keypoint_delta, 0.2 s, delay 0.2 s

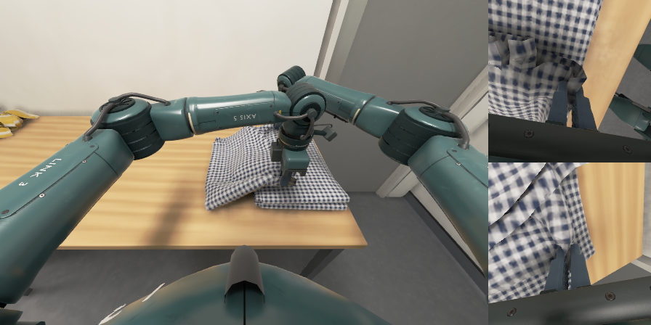R 129 342 579, 0 91 42, 1 -42 91, 5. L 106 340 298, -1 100 0, 1 0 -100, 8. Base. Head 0 43. Camera 1278, 0 68 73, 100 0 0

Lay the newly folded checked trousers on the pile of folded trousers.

R502500501501496507501501497 L502500498500500503500500494 B501447500
